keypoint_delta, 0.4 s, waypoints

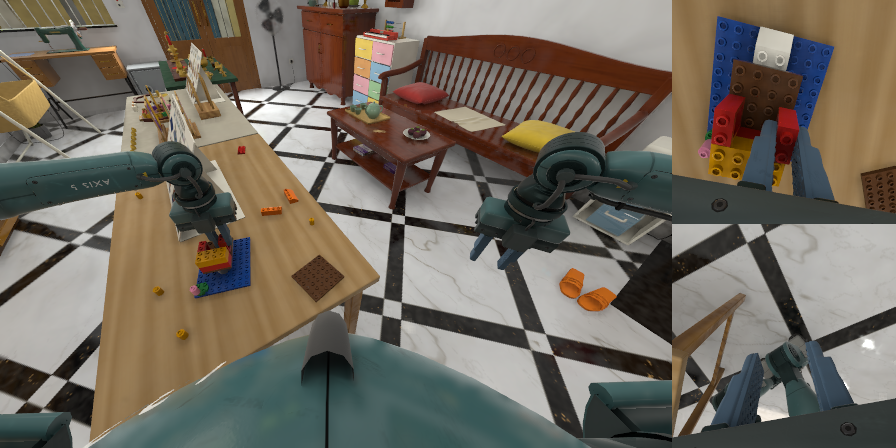R 299 361 256, 0 100 0, 91 0 -43, 39. L -271 414 343, 1 100 1, 96 -1 27, 15. Base. Head -1 46. Camera 506, 0 72 69, 100 0 0

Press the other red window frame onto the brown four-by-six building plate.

L499506498488501496516501504 B500500500
